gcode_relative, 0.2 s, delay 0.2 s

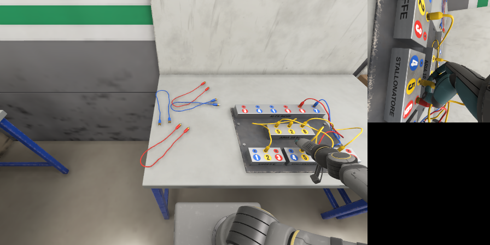R 375 -336 64, 34 -59 -74, 86 50 0, 1, tips 11 30 89, 15 49 92, 5 38 52. Base. Head 0 50. Camera 16 159 652, 64 0 -77, 0 -100 0

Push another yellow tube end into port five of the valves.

G91 G1 X0.0 Y0.0 Z0.0 A0.0 B0.0 C0.0 S0.0
